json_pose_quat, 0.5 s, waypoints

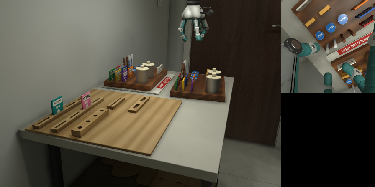R 515 -400 1014, -2 -2 -100, 100 9 -2, 58, tips 0 -38 146, 111 -36 130, 22 30 146, -22 30 146, -113 -37 129. Base. Camera 292 881 1174, 33 -88 -33, -93 -36 1
{"arm": {"position": [0.515, -0.400, 1.014], "rotation": [0.000, -0.675, -0.737, 0.016], "gripper": 0.058, "thumb": [0.000, -0.038, 0.146], "index": [0.111, -0.036, 0.130], "middle": [0.022, 0.030, 0.146], "ring": [-0.022, 0.030, 0.146], "little": [-0.113, -0.037, 0.129]}, "base": [0.000, 0.000, 0.000]}

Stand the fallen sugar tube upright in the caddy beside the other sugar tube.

{"arm": {"position": [0.439, -0.331, 1.048], "rotation": [0.003, -0.675, -0.737, 0.016], "gripper": 0.100, "thumb": [0.000, -0.060, 0.146], "index": [0.113, -0.037, 0.129], "middle": [0.035, 0.048, 0.146], "ring": [-0.035, 0.048, 0.146], "little": [-0.113, -0.036, 0.129]}}
